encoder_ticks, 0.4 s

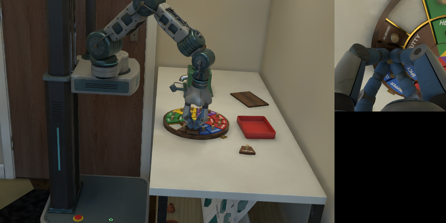R joints 96 -70 38 97 -1 48 -63, 407 -334 50, -5 4 -100, 79 61 -2, 7, tips 0 -13 157, 13 0 157, 0 13 157, -13 0 157. Torso joints 591. Base. Camera 249 -1911 783, 3 92 -40, 100 -1 6
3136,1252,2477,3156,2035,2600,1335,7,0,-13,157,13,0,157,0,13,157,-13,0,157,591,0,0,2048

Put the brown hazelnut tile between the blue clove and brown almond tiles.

3136,1256,2493,3158,2026,2579,1344,0,0,-2,151,-4,0,147,0,-5,147,3,0,148,591,0,0,2048
